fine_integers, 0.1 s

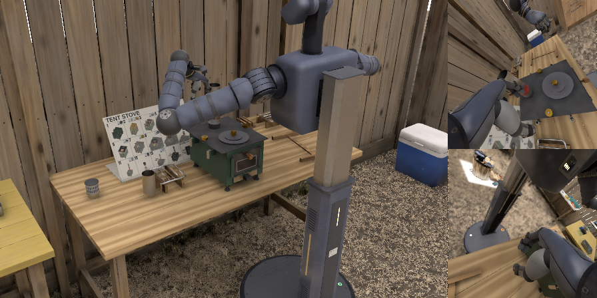R 318 -221 1025, -2 0 -100, -64 77 1, 32, tips 15 23 124, 24 70 125, 6 70 125, -10 40 66, -22 39 59. L 433 235 1116, 1 0 -100, -33 94 -1, 73, tips 15 -3 125, 24 -90 126, 6 -91 126, -10 -40 66, -21 -40 59. Base. Camera -1136 1202 1836, 73 -51 -46, -57 -82 1
31793,-22069,102508,10606,-29389,-69,3188,1502,2341,12415,2371,7045,12498,642,7013,12500,-998,4043,6634,-2163,3925,5920,43270,23534,111596,-5304,30846,-85,7274,1468,-287,12459,2357,-9043,12557,603,-9078,12570,-967,-4046,6622,-2098,-3956,5921,0,0,0

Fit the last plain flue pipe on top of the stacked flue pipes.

31816,-22064,102502,10610,-29387,-52,3192,1518,2337,12417,2369,7052,12496,639,7055,12502,-1001,4058,6637,-2145,3925,5922,42445,26980,107283,-4360,30996,-90,7293,1477,-206,12448,2355,-9038,12560,599,-9156,12561,-970,-4050,6640,-2071,-3958,5922,-1,0,-4
